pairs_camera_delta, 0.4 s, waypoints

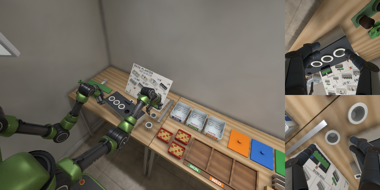R 93 122 1095, -2 71 71, -89 30 -33, 83, tips 0 -50 146, 12 50 147, -12 50 147. L -323 31 1128, 25 54 80, -14 -80 59, 60, tips 0 39 145, 12 -38 147, -12 -38 147. Base. Camera 976, 2 -71 -71

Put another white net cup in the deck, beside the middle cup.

R: position x=-1 y=+22 z=+26 grip=-11 thumb thumb_x=+0 thumb_y=+6 thumb_z=+0 index index_x=+0 index_y=-6 index_z=+0 middle middle_x=+0 middle_y=-7 middle_z=+0 | L: position x=+0 y=+0 z=+0 grip=+1 thumb thumb_x=+0 thumb_y=+0 thumb_z=+0 index index_x=+0 index_y=+0 index_z=+0 middle middle_x=+0 middle_y=+0 middle_z=+0 | base forward=+0 left=+0 turn_left=+0.0
